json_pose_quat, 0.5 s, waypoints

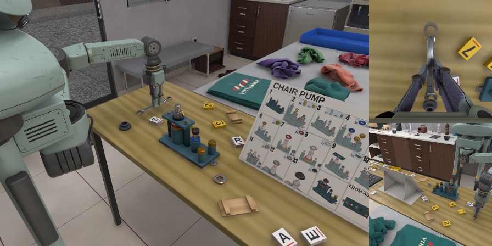R 706 252 54, 0 -1 -100, 1 -100 1, 16. Base. Camera 83 -575 598, 58 61 -54, 71 -70 -2
{"arm": {"position": [0.706, 0.252, 0.054], "rotation": [0.003, 1.000, 0.006, 0.002], "gripper": 0.016}, "base": [0.000, 0.000, 0.000]}

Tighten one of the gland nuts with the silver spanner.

{"arm": {"position": [0.646, 0.178, 0.107], "rotation": [0.002, 0.999, 0.034, 0.001], "gripper": 0.009}}
